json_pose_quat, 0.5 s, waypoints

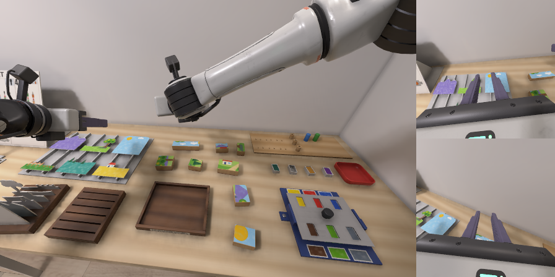R 643 -23 1029, 86 4 -50, 4 -100 -1, 34. L 627 242 1014, 80 -17 -57, -21 -98 0, 33. Base. Head -12 38. Camera 155 -18 1271, 77 -16 -62, -21 -98 0
{"right": {"position": [0.643, -0.023, 1.029], "rotation": [0.014, -0.866, -0.014, -0.499], "gripper": 0.034}, "left": {"position": [0.627, 0.242, 1.014], "rotation": [0.049, 0.881, -0.096, 0.461], "gripper": 0.033}, "base": [0.000, 0.000, 0.000], "head": [-0.208, 0.663]}

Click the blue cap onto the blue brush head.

{"right": {"rotation": [0.013, -0.866, -0.013, -0.499]}, "left": {"position": [0.626, 0.242, 1.014], "rotation": [0.049, 0.881, -0.096, 0.462]}, "base": [0.000, 0.000, -0.297]}
